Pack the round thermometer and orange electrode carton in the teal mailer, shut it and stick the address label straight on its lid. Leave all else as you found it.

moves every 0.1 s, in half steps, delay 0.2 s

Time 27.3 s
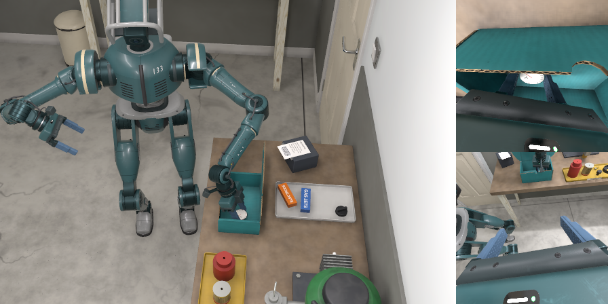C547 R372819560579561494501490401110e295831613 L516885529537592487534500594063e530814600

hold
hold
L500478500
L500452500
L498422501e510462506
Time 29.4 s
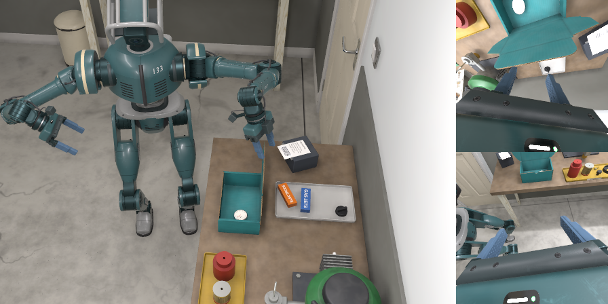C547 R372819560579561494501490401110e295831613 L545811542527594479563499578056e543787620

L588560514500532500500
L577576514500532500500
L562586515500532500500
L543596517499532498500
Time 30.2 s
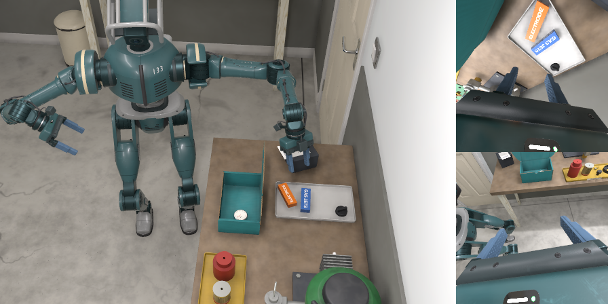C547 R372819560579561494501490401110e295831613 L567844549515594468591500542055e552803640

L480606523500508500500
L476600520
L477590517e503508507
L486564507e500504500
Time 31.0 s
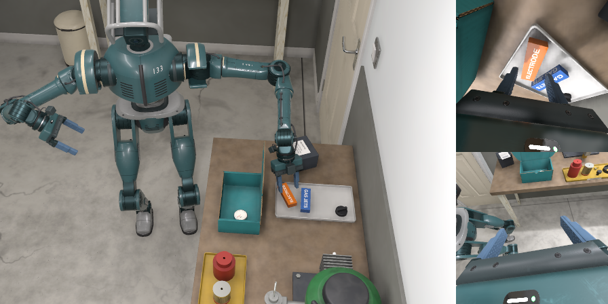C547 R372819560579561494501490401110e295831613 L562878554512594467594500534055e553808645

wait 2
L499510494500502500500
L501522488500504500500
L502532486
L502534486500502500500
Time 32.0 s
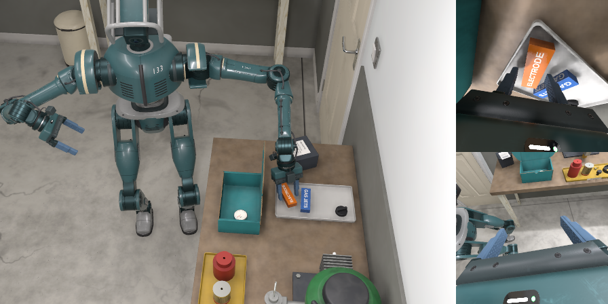C547 R372819560579561494501490401110e295831613 L562885551511594467595500532055e552810640

hold
L500500500500500500497
hold
L500500500500500500497
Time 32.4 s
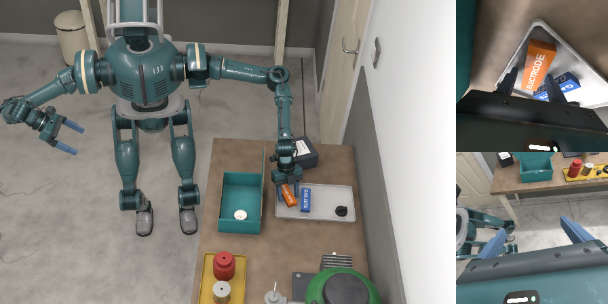C547 R372819560579561494501490401110e295831613 L562886550511594466595500532052e552810639

hold
L500500500500500500497
hold
L500500500500500500497
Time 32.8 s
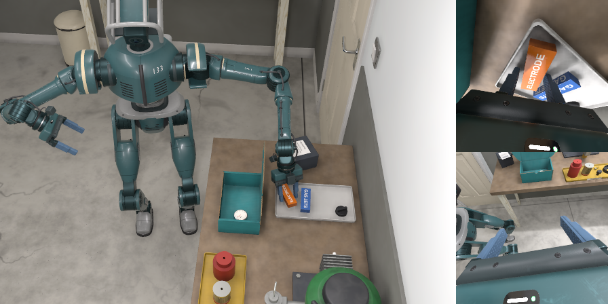C547 R372819560579561494501490401110e295831613 L562886550511594466595500532046e552810639

hold
L500500500500500500497
hold
L500500500500500500497
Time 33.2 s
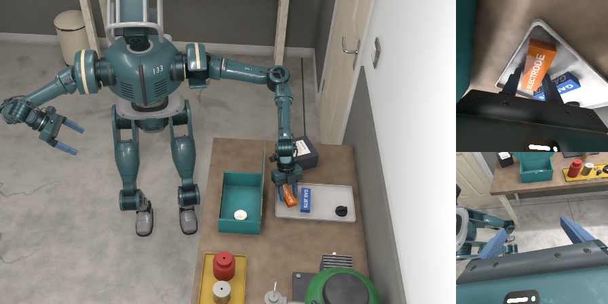C547 R372819560579561494501490401110e295831613 L562886550511594466595500532040e552810639

hold
L500500500500500500497
hold
L500500500500500500497
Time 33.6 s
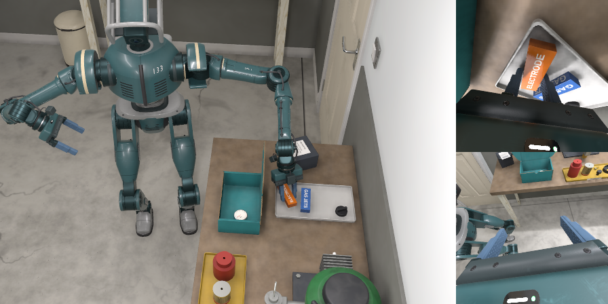C547 R372819560579561494501490401110e295831613 L562886550511594466595500532035e552810639

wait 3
L501480502
L502460504
L504444518
L506436537
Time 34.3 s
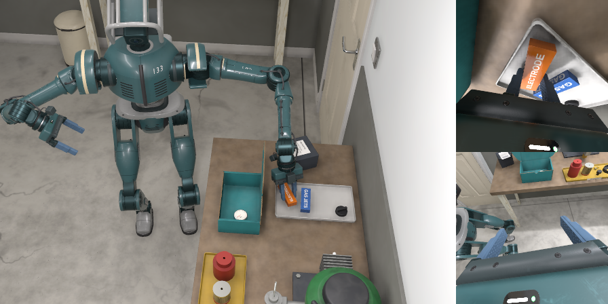C547 R372819560579561494501490401110e295831613 L562882551511594466595500532035e553809641

L509430557
L510430573
L505436582500498500500
L497442588500496500500
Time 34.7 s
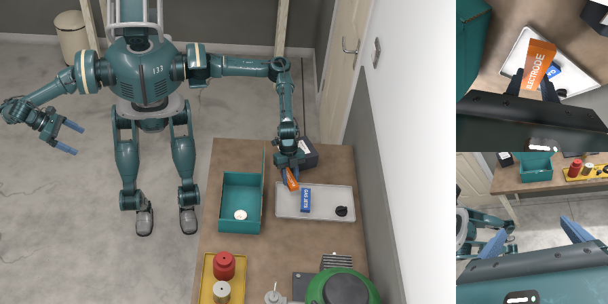C547 R372819560579561494501490401110e295831613 L564868562511593466595500532035e554807655

L486454593503486501500e486506588
L474470594504476505500e482514579
L457492587504468505500
L439508577504464505500
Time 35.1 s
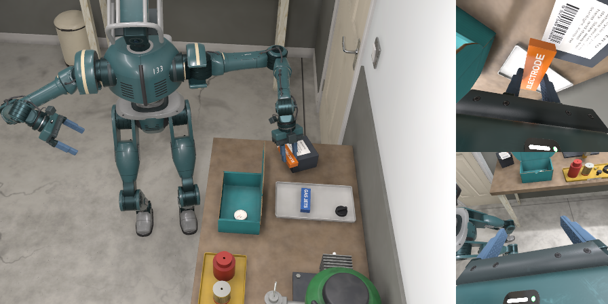C547 R372819560579561494501490401110e295831613 L560857584514594469590501544035e552808674

L422522559504462505500
L413528536504462503500
L406528511504464503500
L404518488503464501500
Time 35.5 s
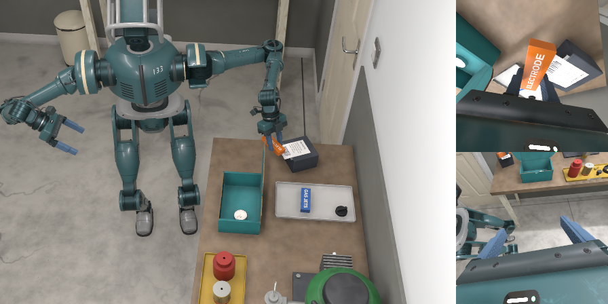C547 R372819560579561494501490401110e295831613 L545861595519595475576501564035e549808681

L407508466503464501500
L414498450501464502500
L422490437500462500500e506492353
Re499496503 L429486429500462500500e492484351
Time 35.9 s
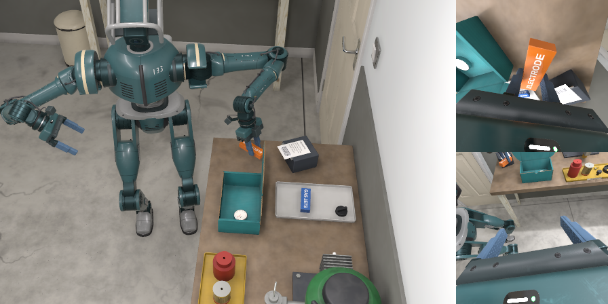C547 R372819560579561494501490401110e295831613 L526863589525595483557500582035e554807660

L438486421499464498500e477482358
L451486415498464496500
L467492407498464496500
L489502406496464497500
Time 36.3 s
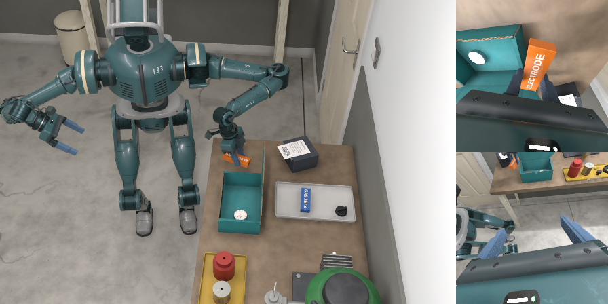C547 R372819560579561494501489401110e295831614 L513860572531595491532499595035e549804629

L516516411496470497500
L539526422496476497500e476506458
L543526446498486496500e484502476
L537522470
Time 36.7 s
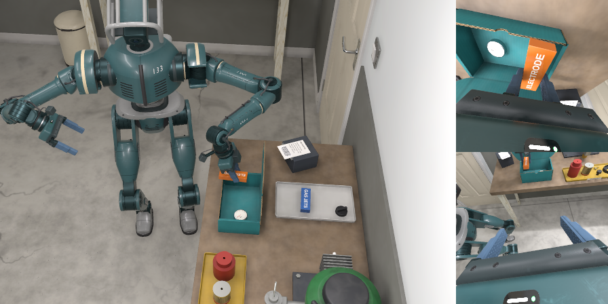C547 R372819560579561494501490401110e295830614 L515863553534594497509500600035e542805613

L523512487
L509504496498500501500
hold
hold
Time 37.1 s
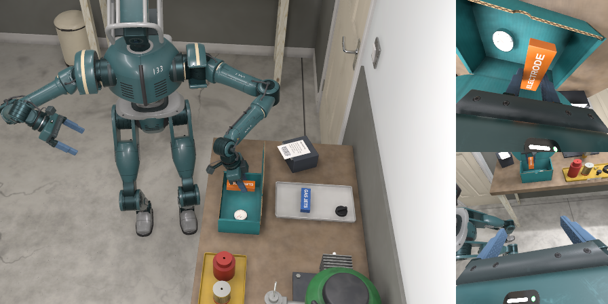C547 R372819560579561494501490401110e295831613 L520866549535594497507500600035e541805612

L503514501
L505532502
L509554500
L511566499500502500500
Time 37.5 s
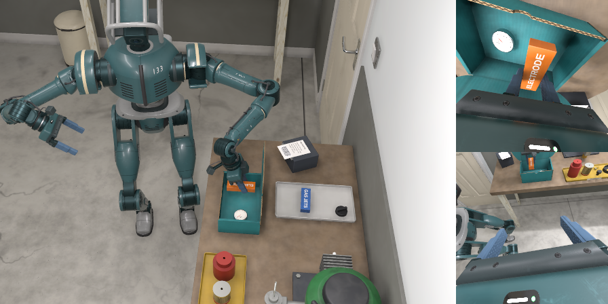C547 R372819560579561494501490401110e295831613 L520869549535594497507500600035e541807612

L509566500
L504558500
L503542501
L502526499500500500514
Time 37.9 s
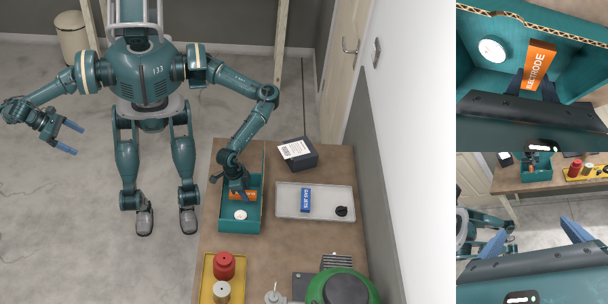C547 R372819560579561494501490401110e295831613 L522883549535594497508500600035e541812612

L500512500
hold
hold
hold
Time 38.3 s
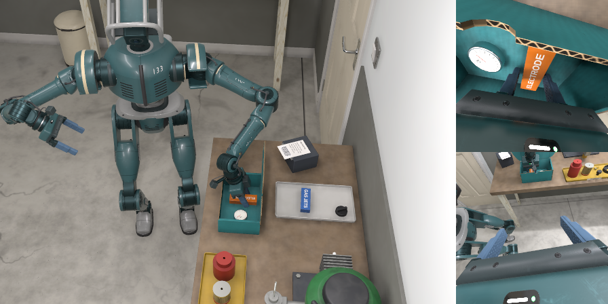C547 R372819560579561494501490401110e295831613 L522886549535594497508500600049e540814612

hold
L500480500e504484503
L500460500
L491452500
L480452500
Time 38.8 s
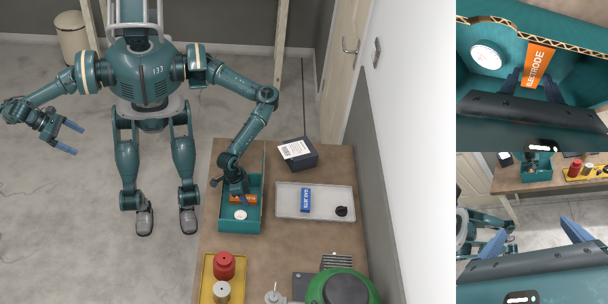C547 R372819560579561494501490401110e295831613 L522881549535594497508500600049e541811612

L465448501502506504500
L453444502505516506500
L453454504508524507500
L461466503510530511500
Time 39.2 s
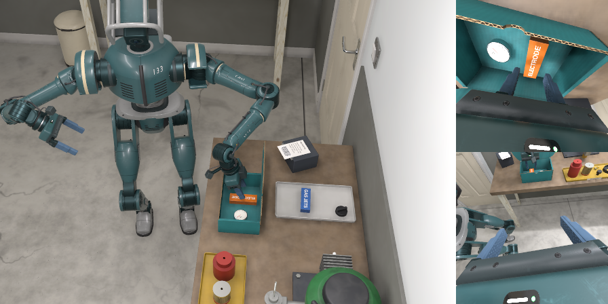C547 R372819560579561494501490401110e295831613 L514870549532595497516498599049e540808611

L467474500510534513500
L467476500509536514500
L465476501508534512500e499488498
L463478502508534512500e496486495
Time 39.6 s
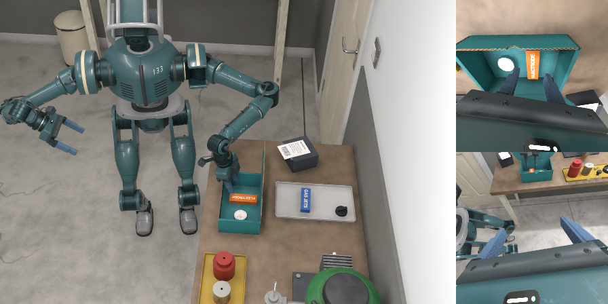C547 R372819560579561494501490401110e295831613 L507864550523597496538495593049e540806611

L461482501506536513500
L461484501505534511500
L461482501503534512500
L459486502503534512500
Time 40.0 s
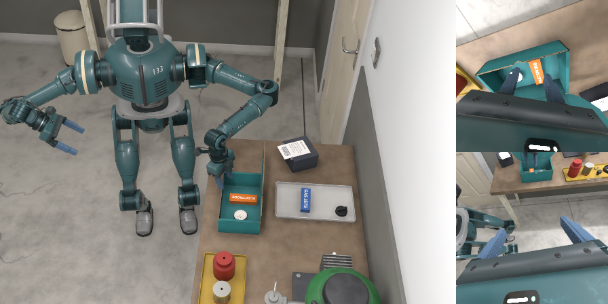C547 R372819560579561494501490401110e295831613 L499860550514599496561495579049e539804610

L459488502503536512500
L458486500501536513500
L459486502501534513500
L459486502501532511500
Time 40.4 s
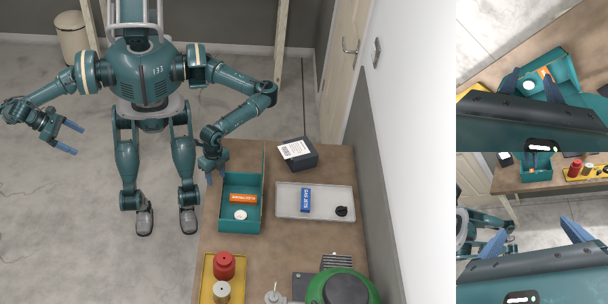C547 R372819560579561494501490401110e295831613 L490857550504600495580500561049e538804608

L462488500500524509500
L467488500499516507500
L480494500499508503500
L494498501
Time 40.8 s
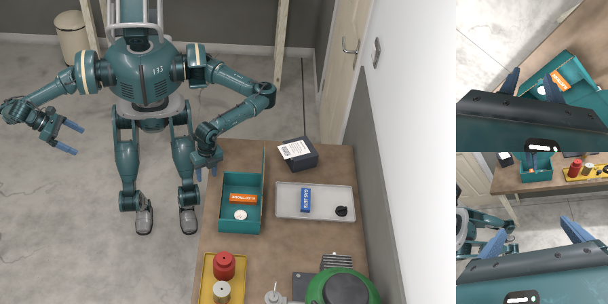C547 R372819560579561494501490401110e295831613 L482854550496600495589506545049e536804606

hold
hold
B500499501
B501497505
B503495510
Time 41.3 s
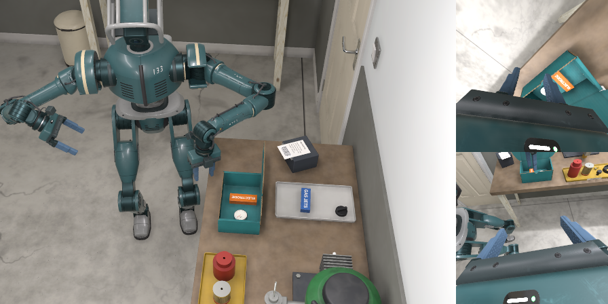C547 R372819560579561495501490401110e295831613 L481854550496600495590506544049e536804606

B505492515
B506488520
B508485526
B509482530
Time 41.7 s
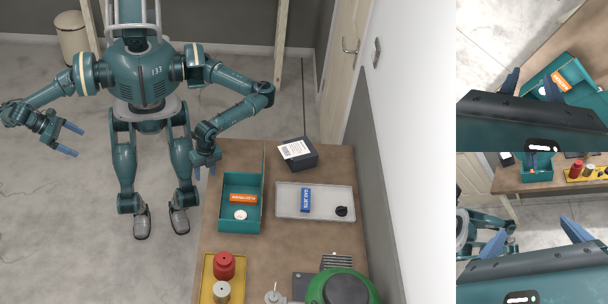C547 R373819556579561498505490401110e294831606 L483854551496600495588506548049e535804609

B510480535
B512478539
B514476543
B515473548
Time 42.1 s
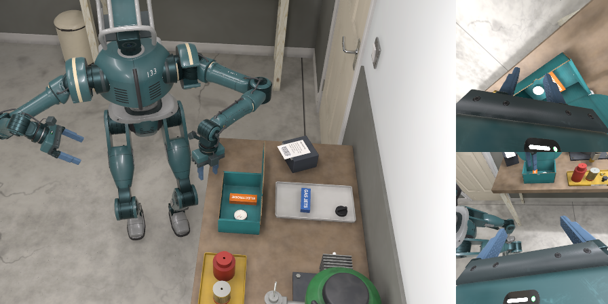C547 R376819547579561506515489402110e292831588 L486854553497600494582506556049e532804616

B516471552
B517469555
B518468557
B519466560
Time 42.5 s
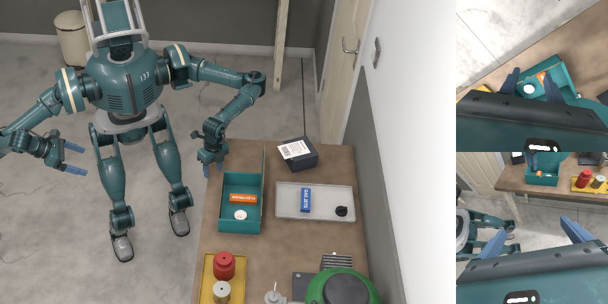C547 R383819533577561518530490405110e294831561 L490854556498600494573506568049e527804625

B520465562
B520464565
B521463567
B522462568
